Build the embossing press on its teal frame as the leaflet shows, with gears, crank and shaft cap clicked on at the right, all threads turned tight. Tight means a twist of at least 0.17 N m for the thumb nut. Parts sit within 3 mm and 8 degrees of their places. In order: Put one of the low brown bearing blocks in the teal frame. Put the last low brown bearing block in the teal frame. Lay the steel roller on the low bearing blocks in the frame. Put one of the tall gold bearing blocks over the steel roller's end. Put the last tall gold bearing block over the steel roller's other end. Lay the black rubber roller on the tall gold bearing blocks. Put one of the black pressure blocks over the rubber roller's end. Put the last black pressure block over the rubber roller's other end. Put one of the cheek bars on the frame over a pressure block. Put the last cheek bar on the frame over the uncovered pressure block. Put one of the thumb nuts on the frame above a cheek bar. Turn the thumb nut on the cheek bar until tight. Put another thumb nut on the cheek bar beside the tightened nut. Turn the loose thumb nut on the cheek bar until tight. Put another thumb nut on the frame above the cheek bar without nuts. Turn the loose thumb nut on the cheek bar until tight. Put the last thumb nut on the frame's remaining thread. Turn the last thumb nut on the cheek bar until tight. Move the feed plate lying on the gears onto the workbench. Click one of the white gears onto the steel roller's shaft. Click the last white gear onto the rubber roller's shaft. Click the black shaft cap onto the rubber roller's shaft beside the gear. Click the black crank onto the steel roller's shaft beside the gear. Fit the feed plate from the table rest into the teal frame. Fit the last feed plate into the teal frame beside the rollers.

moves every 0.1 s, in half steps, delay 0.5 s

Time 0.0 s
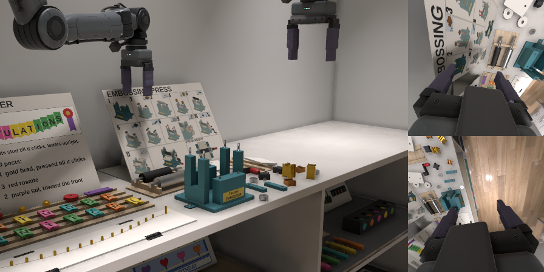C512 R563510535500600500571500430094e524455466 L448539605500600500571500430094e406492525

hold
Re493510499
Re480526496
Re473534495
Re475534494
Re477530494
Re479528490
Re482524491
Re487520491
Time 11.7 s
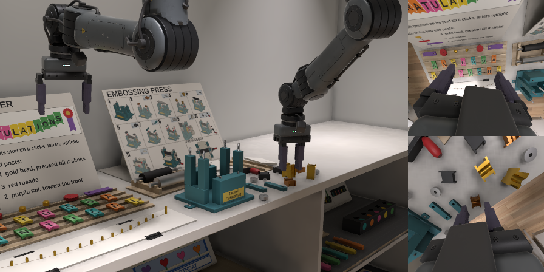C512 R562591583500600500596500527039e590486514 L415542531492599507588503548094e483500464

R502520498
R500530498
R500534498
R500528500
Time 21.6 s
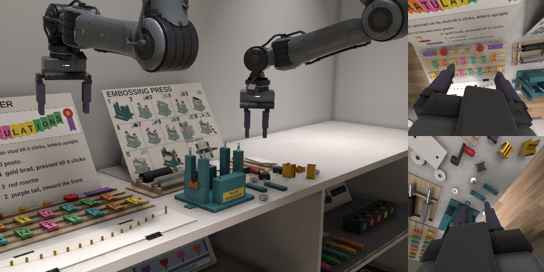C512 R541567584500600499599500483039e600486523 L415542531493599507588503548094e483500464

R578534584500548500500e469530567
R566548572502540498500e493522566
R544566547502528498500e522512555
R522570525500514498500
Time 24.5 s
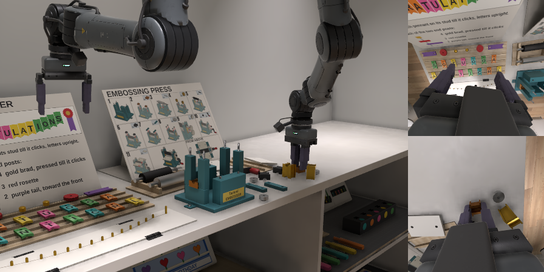C512 R576600619500600500562500421025e581498543 L415542531492599507588503548094e483500464

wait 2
R498500500
hold
R500496500
R500482500
R495464495500496500500
R478442477500480500500
R459430458500464500500
R440438440500450500500
R426448427500438500500e543474445
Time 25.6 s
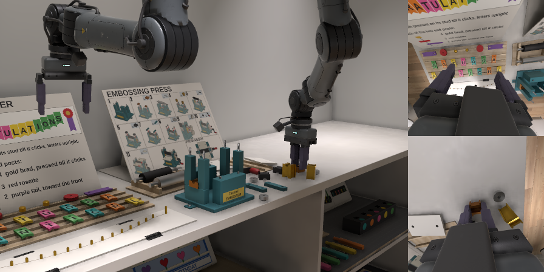C512 R575598619500600500562500421025e581498542 L415542531492599507588503548094e483500464

R422454420500434500500
R422456420498432500500
R420456419498432500500
R420456419500432502500
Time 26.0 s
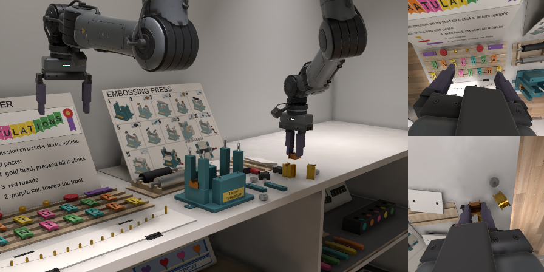C512 R567584611500600500580500440025e582495530 L415542531493599507588503548094e483500464

R420456417500432502500
R418456417498432500500
R420456419498432500500
R422458420498434502500
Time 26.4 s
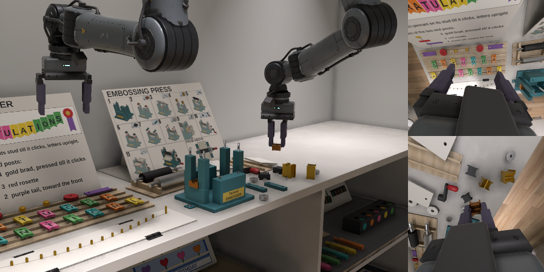C512 R549574593501600500599499487025e597489525 L415542531493599507588503548094e483500464

R428468427498440500500
R439484437498448500500
R461514460498466500500
R481540480500484500500
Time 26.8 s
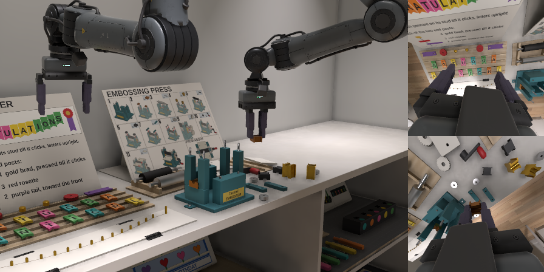C512 R532564575500600500593499538025e608487536 L415542531493599507588503548094e483500464

R493538495500494500500
R500524500
R500512498
hold
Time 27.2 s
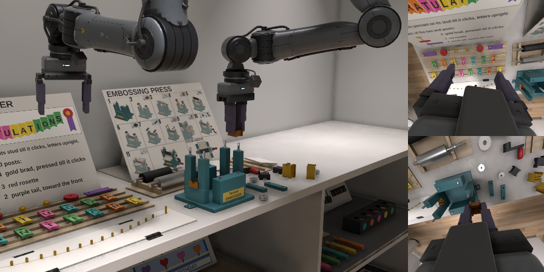C512 R519561562501600500572500569025e604491547 L415542531492599507588503548094e483500464

hold
hold
hold
R500502500
